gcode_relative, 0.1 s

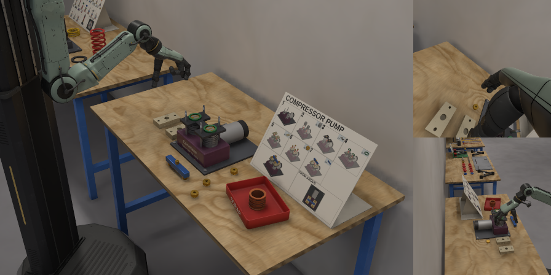R 317 356 225, 0 0 -100, 62 78 0, 115, tips 20 -12 148, 31 124 149, 8 125 150, -14 49 79. Base. Camera 1029 -1315 1103, -27 80 -54, 95 31 -1

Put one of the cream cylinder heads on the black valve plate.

G91 G1 X-8.5 Y6.9 Z-19.7
